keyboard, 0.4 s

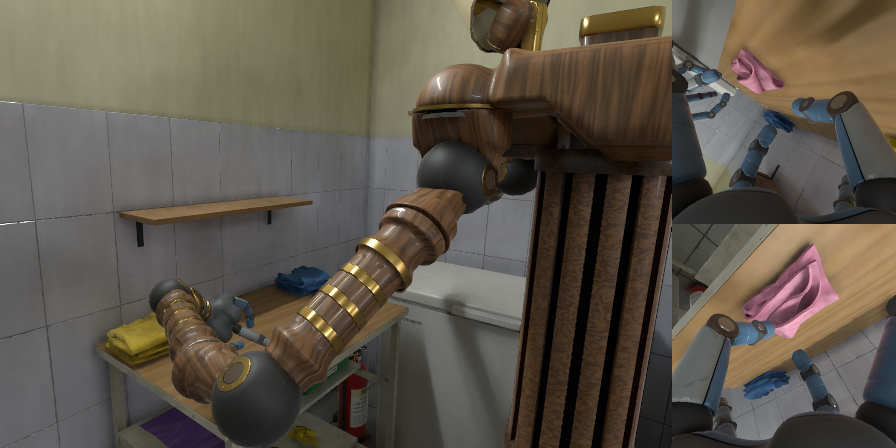R -5 492 1149, -47 81 35, -71 -58 39, 40, tips 0 -30 179, 146 0 157, 0 30 179, -144 0 159. L -231 472 973, 36 61 71, -36 79 -50, 35, tips 0 27 179, 146 0 158, 0 -27 178, -146 0 157. Base. Camera 592, 0 17 98, 100 -3 0

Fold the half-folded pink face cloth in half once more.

R> d4 f1 w8 k2 e4 j3 x1
